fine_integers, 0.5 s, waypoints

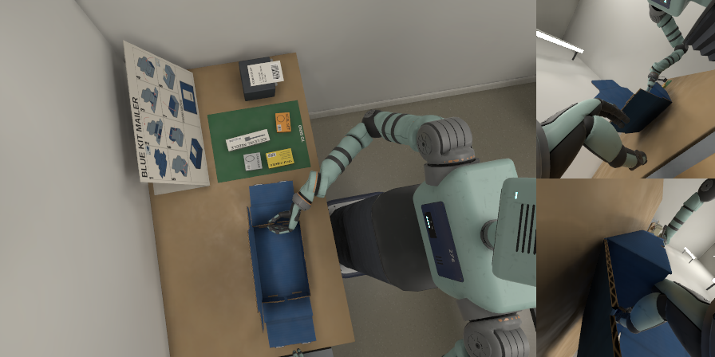R 481 -118 57, 93 -1 -36, 2 100 2, 0, tips 14 33 104, 18 42 105, 4 43 105. L 466 300 52, 14 -66 -73, -15 72 -68, 50, tips 12 -8 104, 17 -70 106, 3 -71 105. Base. Camera 516 -93 1209, -5 -15 -99, -98 18 2
48094,-11841,5670,398,19371,83,0,1365,3263,10380,1785,4175,10538,378,4306,10528,46559,29967,5230,-2958,28369,-11124,5006,1217,-792,10447,1736,-7041,10550,336,-7076,10530,0,0,0

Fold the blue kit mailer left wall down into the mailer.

48241,-11968,5367,377,19235,20,0,2062,6261,8683,1497,2003,9370,417,3413,10031,47843,24279,5118,-2240,28160,-12251,5012,1223,-801,10449,1732,-7058,10550,343,-7015,10528,23,2,-6
